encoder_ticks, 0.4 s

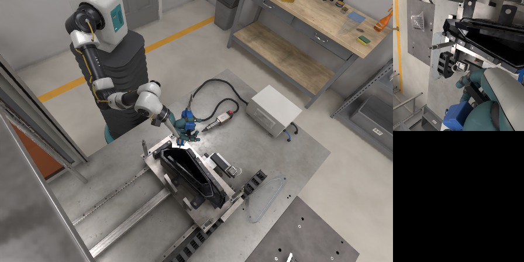R joints 41 34 93 43 -78 139, 657 -394 451, 86 51 -5, 20 -41 -89, 56, tips 15 15 125, 24 99 125, 8 73 120, -10 50 110, -28 66 112. Torso joints 465. Base. Camera 732 -839 1182, -9 50 -86, 93 35 11
2510,2432,3105,2534,1157,3635,56,15,15,125,24,99,125,8,73,120,-10,50,110,-28,66,112,465,0,0,2048

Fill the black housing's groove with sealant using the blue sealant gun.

2496,2458,3122,2577,1158,3643,41,12,29,124,24,99,125,8,73,120,-10,42,106,-26,57,111,465,0,0,2048
